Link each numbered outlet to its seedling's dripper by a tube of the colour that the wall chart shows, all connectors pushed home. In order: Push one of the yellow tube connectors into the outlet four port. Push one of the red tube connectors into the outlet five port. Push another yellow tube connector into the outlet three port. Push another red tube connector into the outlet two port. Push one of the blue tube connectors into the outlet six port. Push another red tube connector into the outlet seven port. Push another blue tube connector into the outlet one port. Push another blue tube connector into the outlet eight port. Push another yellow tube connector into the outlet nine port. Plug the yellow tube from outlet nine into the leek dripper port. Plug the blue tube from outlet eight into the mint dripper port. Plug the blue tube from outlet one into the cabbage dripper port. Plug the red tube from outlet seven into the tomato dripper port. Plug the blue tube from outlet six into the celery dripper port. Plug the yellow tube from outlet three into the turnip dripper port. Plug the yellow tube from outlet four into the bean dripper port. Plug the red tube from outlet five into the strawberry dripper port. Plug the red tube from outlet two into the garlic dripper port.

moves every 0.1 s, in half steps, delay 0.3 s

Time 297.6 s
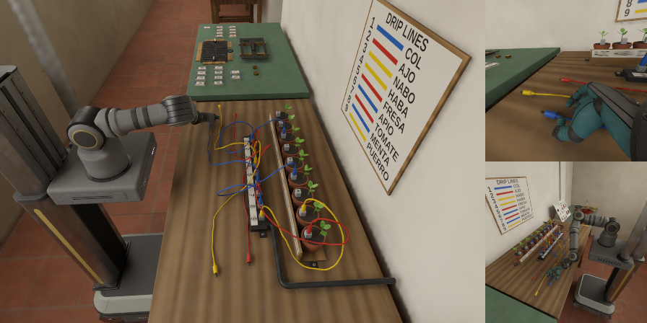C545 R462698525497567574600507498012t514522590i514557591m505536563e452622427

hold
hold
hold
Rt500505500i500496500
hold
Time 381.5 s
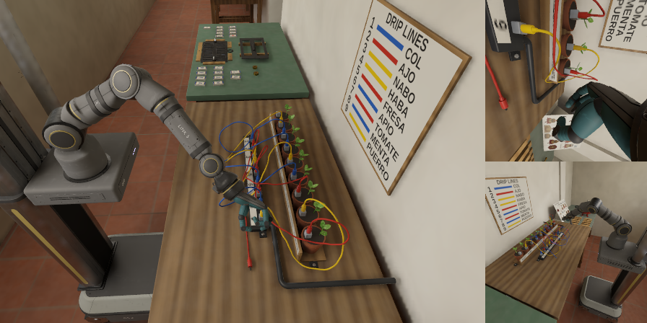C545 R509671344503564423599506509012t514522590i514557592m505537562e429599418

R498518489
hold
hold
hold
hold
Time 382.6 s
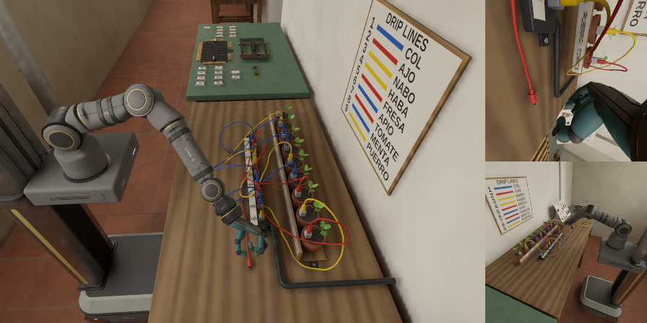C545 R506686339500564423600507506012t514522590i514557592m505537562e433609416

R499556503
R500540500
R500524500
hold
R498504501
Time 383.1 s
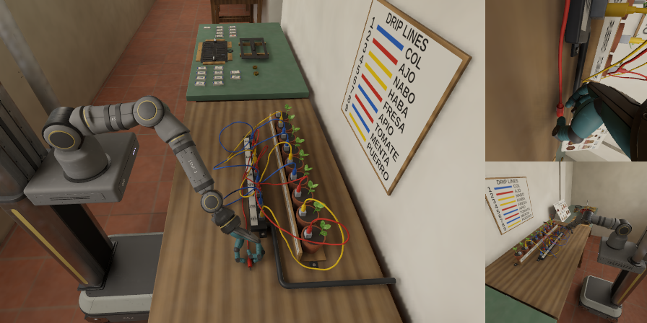C545 R506700340502564423599507509012t514522590i514557592m505537562e435620418

hold
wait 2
Rt501505500i501495500
hold
R500506500t500504500
Rt500502500i501495500
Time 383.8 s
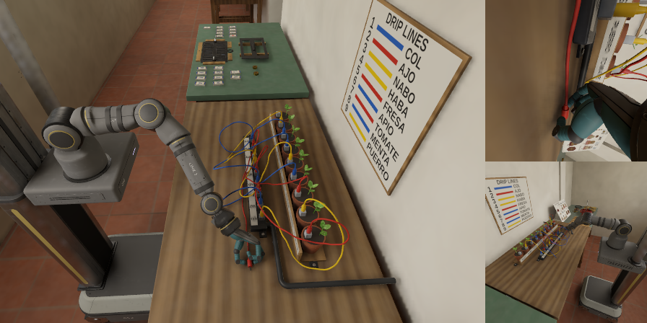C545 R506701340503564423599507509011t514523590i514557592m505537562e435621418

Ri501495500
Rt500501500i501495500
Rt500502500i501495500
Rt500502500i501495500
Rt500499500i500499500
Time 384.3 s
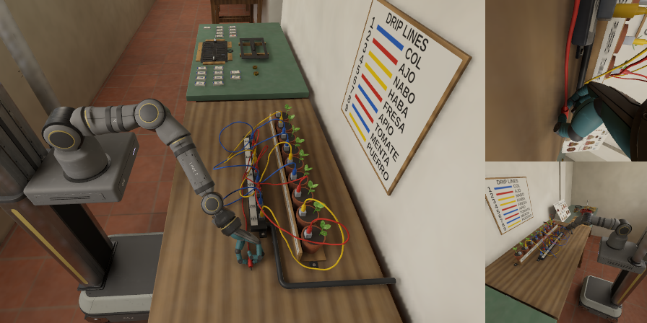C545 R506701340503564423599507509005t515527591i515552592m505537562e435621418

Rt500501498i500497498m500500499
Rt500504498i501495497m500500497
Rt500505498i501493497
Ri501494498m500500497
Rm500500497
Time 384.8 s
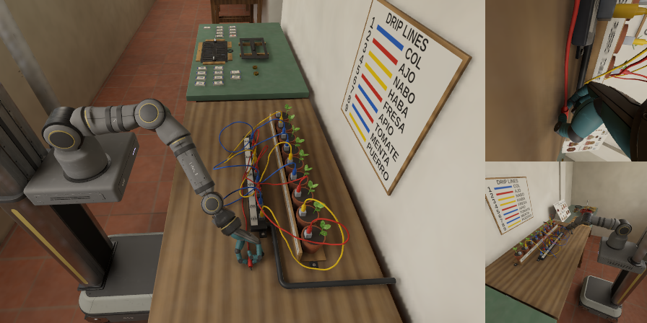C545 R506701340503564423599507509003t515528590i515550591m505537561e435621418

Rt501505498i501494498
Rm500500497
hold
hold
R494484499t501508497i502491496m500500498
R489460502t501510495i502489494
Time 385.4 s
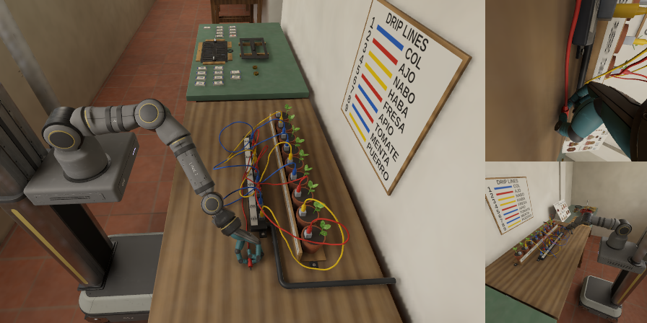C545 R506701340503564423599507509002t515528590i515550591m505537556e435621418

R471436518t501511495i502489494m500501498
R446428538t501508496i502492496e474422556
R420436560503500498500t501506497i502493497m500501499e463420577
R400448574508502497500t501508496i501492496
R391460582514506496500t501509496i501491495
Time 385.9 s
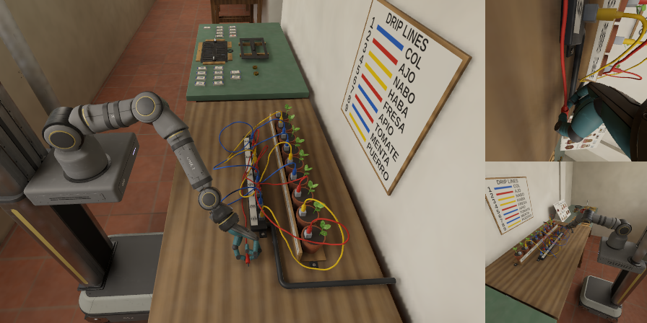C545 R502693343503564423599507509003t515528590i515550592m505538553e433612422

R391468590521508496500t501510495i501490494
R398472597525510494500t501511495i502489494
R409476607529512494500t501511494
R422478617531512493500
R437480625531512493500
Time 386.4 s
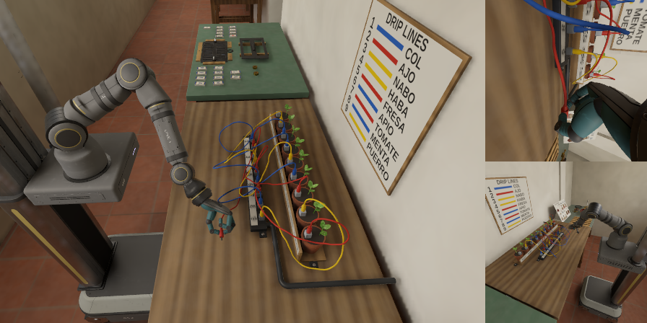C545 R481684360503572430600503507003t515528590i515549592m505538553e421594436

R449484629532512491500
R459486634534512490500
R469484635535512492500
R476480638535512492500
R482476637535512492500
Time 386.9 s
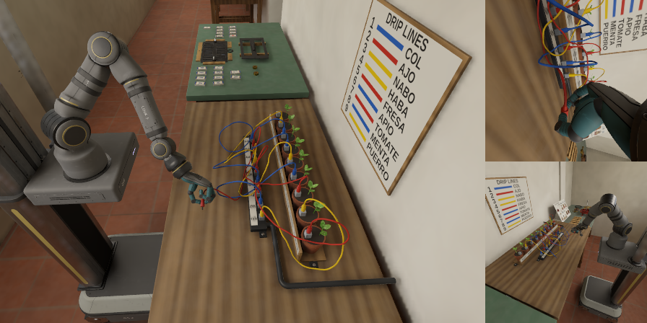C545 R467680386503585447600495499003t515528590i516549592m505538553e403581445

R485470637536512489500
R490462634536512489500
R496456633534512490500
R499450630534512490500
R501446629532512491500
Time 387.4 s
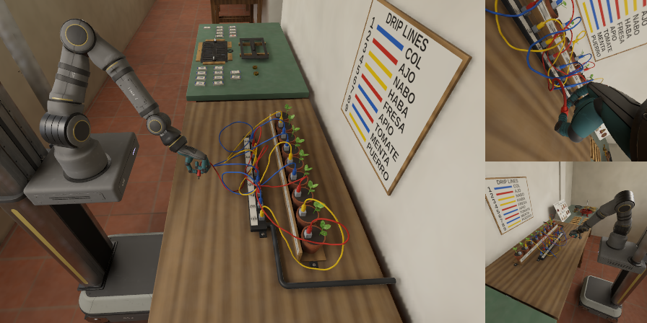C545 R463675416506595470599490488003t515528590i516549592m505538553e383576451

R503442628532510491500t502510495i501490494
R502440627531510493500t502511494i501489493
R499438623528510492500
R496440618526508493500
R496448602522506493500i502489494
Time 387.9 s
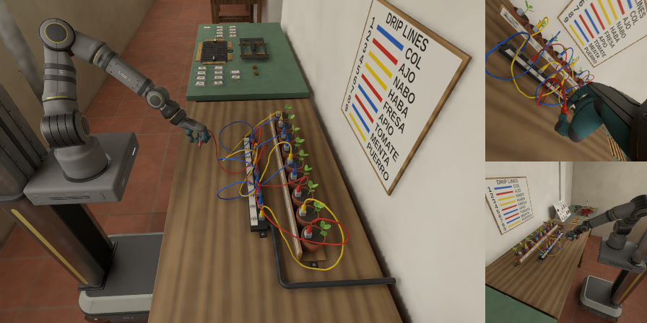C545 R463664444511599493597488477003t515528590i515549592m505538553e366580456

R497458582516504495500
R500474549510504496500
hold
Rt501510495i502490494
Rt500507497i501493496
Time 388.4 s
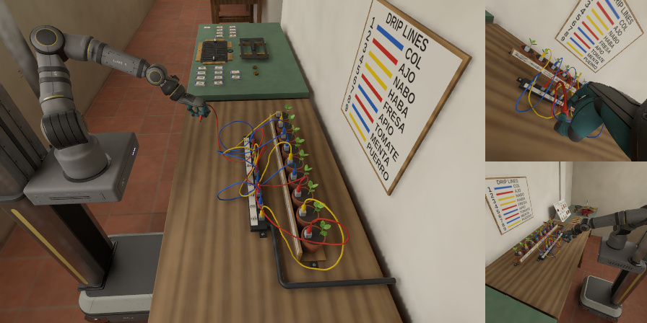C545 R462653465515599506595487471003t516528590i515549592m505538553e356586460

Rt500505498i501495497
hold
hold
hold
hold
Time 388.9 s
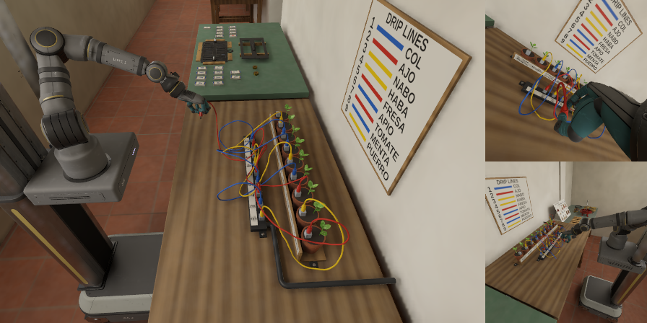C545 R462653466516599507595487470003t516528590i515549592m505538553e355586461

R502498496
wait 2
Re507486489
Re512472478
Re519462469
Re521460466
Re523462465
Re523466465
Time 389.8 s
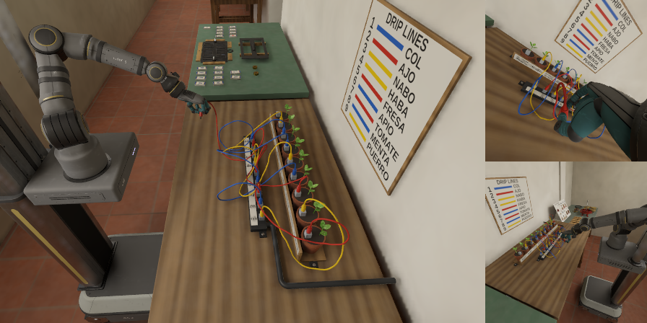C545 R463653466516599507594487470003t516528590i515549592m505538553e357582458

R502496499e521468466
R502480499
R502460499
R501444497e498472459
R501438497e499470453
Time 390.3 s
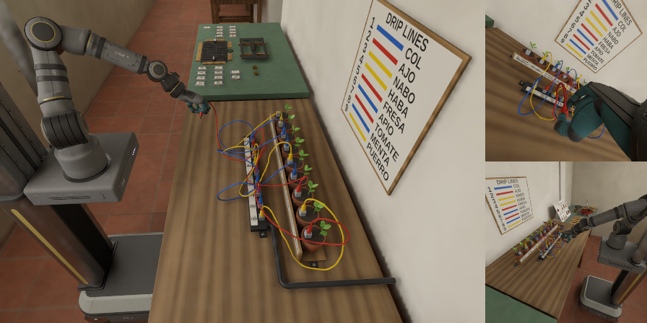C545 R463652466516599507595487470003t516528590i515549592m505538553e361575451

R501454497
hold
hold
hold
hold
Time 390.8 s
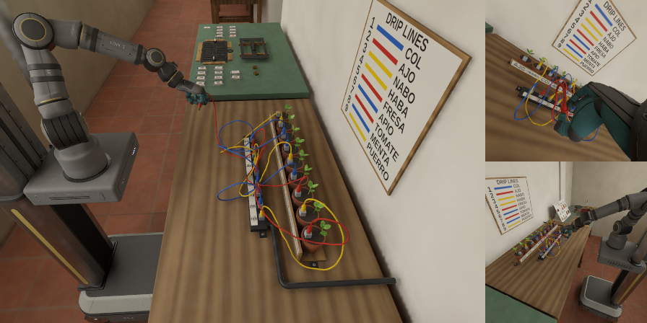C545 R463642466516599507594487470003t516528590i515549592m505538553e361571443

hold
Re505494490
hold
Re513488480
hold
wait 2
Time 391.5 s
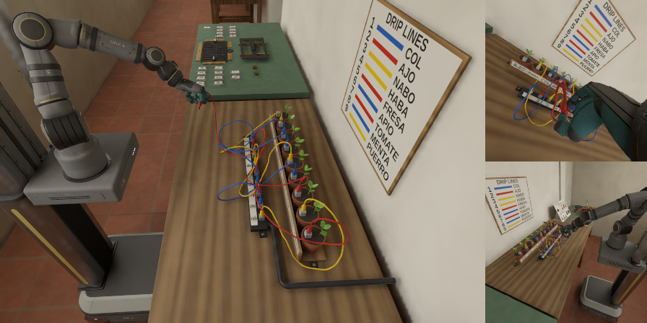C545 R462642466516599507595487470003t516528590i515549592m505538553e362570442

hold
B501500500
B510503500
B525508500
B540514500
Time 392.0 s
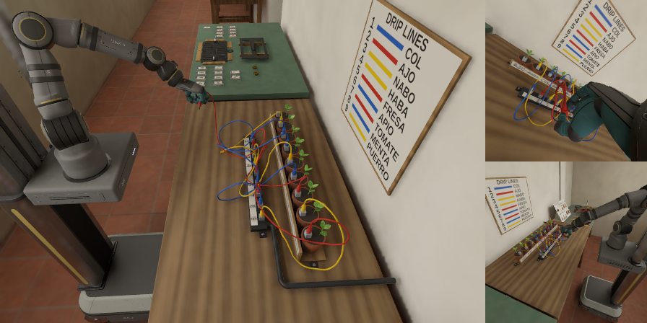C545 R463642466516599507594487470003t516528590i515549592m505538553e363569441

B548517500
R504500500 B548517499
B541514499
B528509500
B513504500
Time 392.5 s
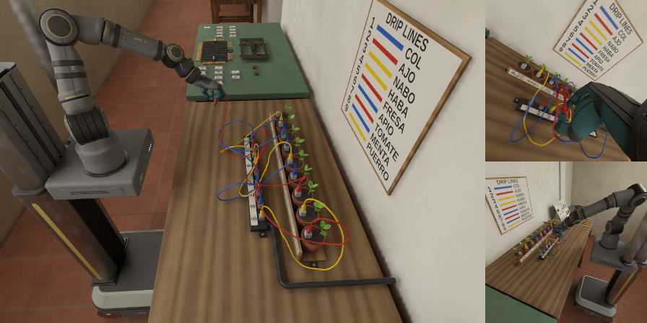C545 R482642474516599507594487470003t516528590i515549592m505538553e382569448

hold
hold
hold
hold
hold
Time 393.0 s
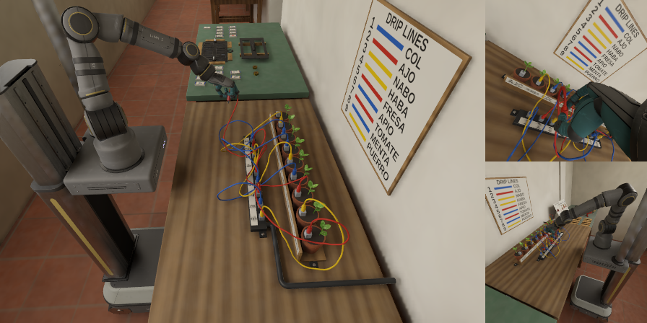C545 R488642476516599507594487470003t516528590i515549592m505538553e389569451

hold
R521500508506502499500
R544500522512504497500
R576500538522508493500
R597500550530510491500t499506497i501493497
R611502556538512488500t499507496
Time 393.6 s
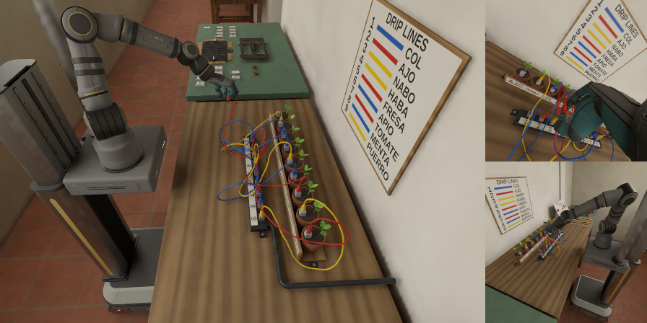C545 R490642477516598508594487469003t516528590i515549592m505538553e391569452

R617502559544514487500t500509496i502491496
R617506559545514486500t501510495i502490495
R617510559547514485500t501511495i502489494
R617522559547514485500t501511494i502489493
R614536558547514485500t502512494i503488493
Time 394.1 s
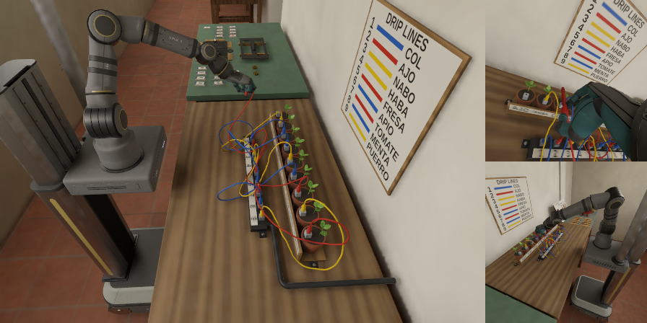C545 R511642489524593529590489459003t514528590i516549592m505538553e407576461

R603562551544514487500
R586588543538512488500
R564606531525508491500
R544612522
R526596512
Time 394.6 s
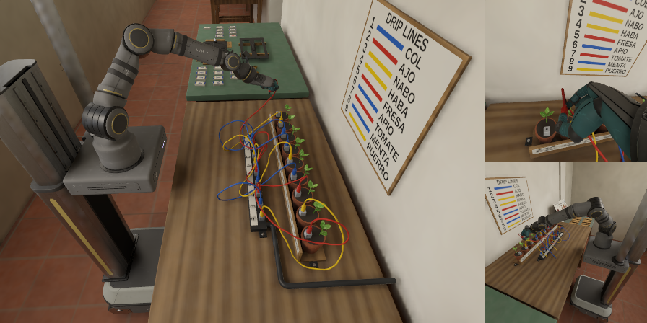C545 R534649502536577552585496447003t515528590i515549592m505538553e425591468

R513574506
R503544501t501510495i502490494
Rt500507497i501493496
R499506498t500506498i501494497
hold
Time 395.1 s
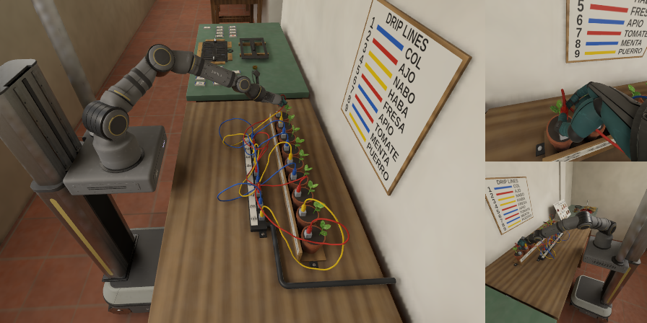C545 R542669506540571558583498445003t515528590i515549592m505538553e433605472

hold
hold
hold
hold
R500498500
hold
